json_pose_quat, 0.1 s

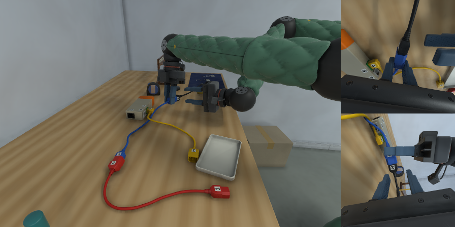R 967 -32 85, 96 -25 -13, 12 -2 99, 40. L 1037 2 66, 1 22 -98, -88 47 9, 19. Camera 837 642 351, 26 -85 -46, -96 -29 -1
{"right": {"position": [0.967, -0.032, 0.085], "rotation": [0.526, 0.593, 0.460, 0.401], "gripper": 0.040}, "left": {"position": [1.037, 0.002, 0.066], "rotation": [0.060, -0.506, 0.856, 0.091], "gripper": 0.019}}

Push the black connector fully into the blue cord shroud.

{"right": {"position": [0.954, -0.029, 0.098], "rotation": [0.526, 0.593, 0.460, 0.400]}, "left": {"position": [1.038, 0.013, 0.041], "rotation": [0.091, -0.520, 0.846, 0.070], "gripper": 0.000}}
